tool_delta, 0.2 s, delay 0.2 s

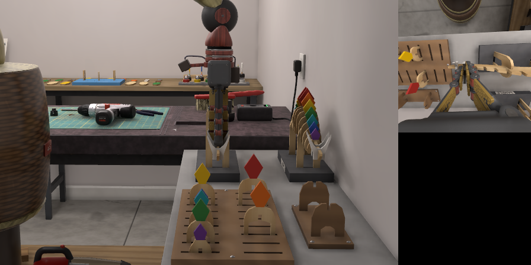R 45 273 1351, 0 100 -2, 2 2 100, 5. Camera 382, 0 19 98, 100 0 0

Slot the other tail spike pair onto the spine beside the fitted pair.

R500500503500500500515
